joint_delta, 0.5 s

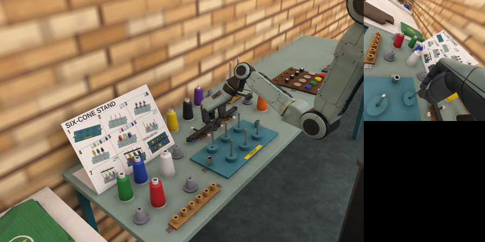R joints -16 7 102 36 -87 -56, 500 259 951, 1 9 -100, 22 97 9, 0, tips 20 43 148, 23 65 151, 8 54 75, -13 51 67. Torso joints 774. Base. Camera -505 753 1667, 80 -29 -52, -38 -92 -7

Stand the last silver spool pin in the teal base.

R499498493497509494500t504510497i501489496m500500500r500499501
